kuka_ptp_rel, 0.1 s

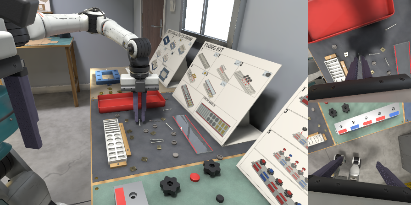R joints 112 43 -86 121 -67 97 -100, 342 -150 213, 0 0 -100, 0 -100 0, 128. L joints 95 67 -106 110 -92 79 149, 418 335 26, 0 0 -100, 96 28 0, 13. Torso joints 292. Base. Camera 567 -304 412, -13 89 -44, 99 16 3

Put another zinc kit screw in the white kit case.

L: PTP_REL {A1 -0.25, A2 0.00, A3 -0.08, A4 -0.02, A5 -0.19, A6 -0.26, A7 0.01}
